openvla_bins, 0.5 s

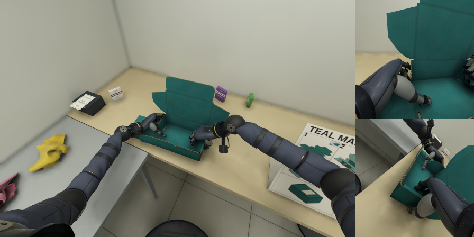R 107 132 703, 0 66 75, -93 -27 24, 38, tips 15 22 124, 21 74 125, 4 75 125, -12 76 121, -27 74 109. L -64 35 786, 79 34 52, -21 93 -29, 64, tips 28 9 123, 15 -97 126, 6 -43 75, -10 -40 66, -21 -39 60. Base. Head 6 49. Camera 644, 0 -66 -75

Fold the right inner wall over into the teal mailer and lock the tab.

132 127 126 128 128 128 37 129 135 126 128 124 127 128 124 127 128 126 128 128 126 128 128 128 128 128 128 128 131 128 128 128 128 128 128 128 128 128 128 128 128 128 128 128 128 128 128 128 128
